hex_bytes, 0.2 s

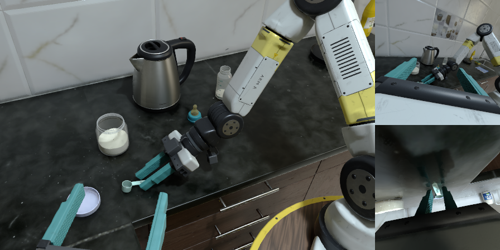R -92 693 547, -78 54 -31, 37 0 -93, 27. L -83 399 279, 12 12 99, 99 -2 -12, 110. Camera 712, 2 67 74, 100 -3 0

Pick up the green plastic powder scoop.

8217F981B800800800C1C800800800800800800000
